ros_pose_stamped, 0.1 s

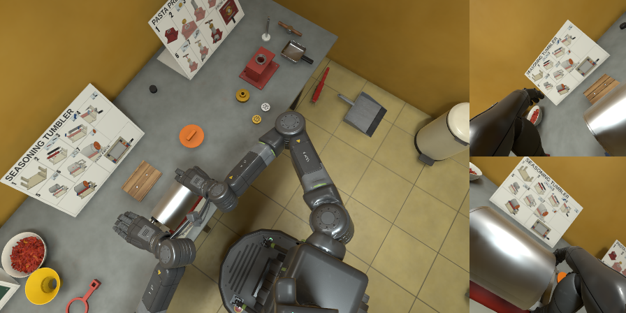R 460 -175 139, 20 -3 -98, 97 -14 20, 88, tips 15 -4 124, 23 100 125, 6 100 125, -10 43 56, -22 42 51. L 489 24 253, 25 17 -95, -97 13 -23, 96, tips 15 25 116, 21 -119 117, 4 -120 118, -12 -120 113, -28 -116 93. Base. Camera 214 -53 1225, 14 -25 -96, -89 -46 -1
right_pose: {position: {x: 0.4597, y: -0.1752, z: 0.1392}, orientation: {x: 0.752, y: 0.652, z: 0.064, w: 0.078}}
right_gripper: {position: 0.0885}
right_thumb: {thumb_x: 0.0147, thumb_y: -0.0036, thumb_z: 0.1241}
right_index: {index_x: 0.0234, index_y: 0.0997, index_z: 0.1250}
right_middle: {middle_x: 0.0058, middle_y: 0.1001, middle_z: 0.1254}
right_ring: {ring_x: -0.0104, ring_y: 0.0432, ring_z: 0.0556}
right_little: {little_x: -0.0219, little_y: 0.0416, little_z: 0.0508}
left_pose: {position: {x: 0.4895, y: 0.0240, z: 0.2532}, orientation: {x: -0.659, y: 0.736, z: -0.019, w: 0.151}}
left_gripper: {position: 0.0960}
left_thumb: {thumb_x: 0.0153, thumb_y: 0.0249, thumb_z: 0.1159}
left_index: {index_x: 0.0213, index_y: -0.1189, index_z: 0.1166}
left_middle: {middle_x: 0.0039, middle_y: -0.1196, middle_z: 0.1176}
left_ring: {ring_x: -0.0122, ring_y: -0.1203, ring_z: 0.1133}
left_little: {little_x: -0.0282, little_y: -0.1160, little_z: 0.0933}
base: {forward: 0.0000, left: 0.0000, turn_left: 0.000}

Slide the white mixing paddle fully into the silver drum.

right_pose: {position: {x: 0.4592, y: -0.1750, z: 0.1390}, orientation: {x: 0.751, y: 0.652, z: 0.064, w: 0.078}}
right_gripper: {position: 0.0873}
right_thumb: {thumb_x: 0.0147, thumb_y: -0.0046, thumb_z: 0.1240}
right_index: {index_x: 0.0234, index_y: 0.1007, index_z: 0.1250}
right_middle: {middle_x: 0.0058, middle_y: 0.1011, middle_z: 0.1254}
right_ring: {ring_x: -0.0106, ring_y: 0.0436, ring_z: 0.0553}
right_little: {little_x: -0.0214, little_y: 0.0415, little_z: 0.0507}
left_pose: {position: {x: 0.4894, y: 0.0241, z: 0.2532}, orientation: {x: -0.659, y: 0.736, z: -0.018, w: 0.151}}
left_thumb: {thumb_x: 0.0153, thumb_y: 0.0251, thumb_z: 0.1158}
left_index: {index_x: 0.0212, index_y: -0.1181, index_z: 0.1161}
left_middle: {middle_x: 0.0039, middle_y: -0.1198, middle_z: 0.1175}
left_ring: {ring_x: -0.0123, ring_y: -0.1197, ring_z: 0.1140}
left_little: {little_x: -0.0283, little_y: -0.1166, little_z: 0.0928}
